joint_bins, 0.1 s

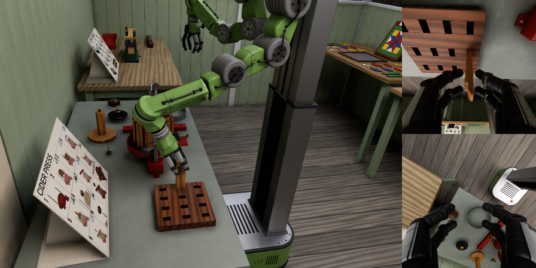R joints 62 -26 86 58 106 163 -78, 258 -531 332, 0 0 -100, -53 85 0, 50, tips 18 -33 147, 18 33 147, -18 33 146, -18 -32 146. L joints 14 13 45 19 127 129 -151, 441 318 125, -45 0 -89, 0 -100 0, 22, tips 18 19 147, 18 -19 146, -18 -19 147, -18 19 146. Torso joints 831. Base. Camera 591 1223 765, -20 -85 -48, -98 20 6

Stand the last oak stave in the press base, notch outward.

128 128 128 128 128 128 128 101 128 128 128 128 128 128 128 128 128 128 128 128 128 129 127 128 128 128 128 41 128 127 128 128 129 128 128 129 128 128 128 128 128 128 128 128
